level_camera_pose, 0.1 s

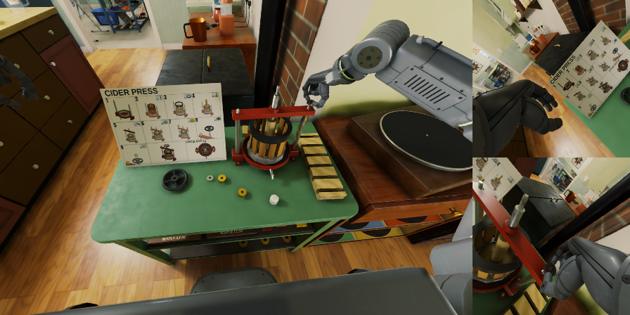R 224 302 446, 0 100 -2, -36 2 93, 9, tips 14 24 90, 15 54 92, 5 38 53, -9 35 47, -18 35 43. L -439 198 310, 0 100 0, -10 0 -99, 20, tips 12 -23 105, 20 -55 106, 5 -56 105, -8 -33 56, -18 -33 50. Base. Head -6 52. Camera 540, 0 78 62, 100 0 0
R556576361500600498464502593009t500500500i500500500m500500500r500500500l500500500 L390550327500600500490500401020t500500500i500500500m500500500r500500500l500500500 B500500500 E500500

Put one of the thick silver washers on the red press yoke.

R556576362500600497465503594000t500506497i501493497m500500501 Li500501500
